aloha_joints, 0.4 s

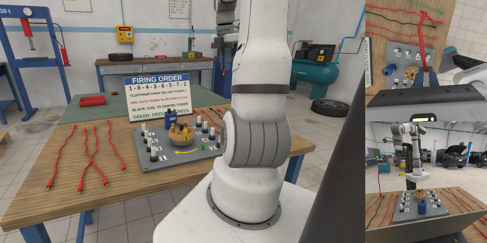R joints 54 9 101 -6 70 54, 314 -385 370, -8 -6 -100, -96 28 6, 13. Torso joints 527. Base. Camera -31 344 475, 56 -72 -40, -79 -61 0
[0.942, 0.158, 1.769, -0.101, 1.215, 0.948, 0.11, 0.527, 0.000, 0.000, 0.000]

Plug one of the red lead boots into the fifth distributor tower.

[0.896, 0.343, 1.583, -0.156, 1.159, 1.006, 0.00, 0.527, 0.000, 0.000, 0.000]
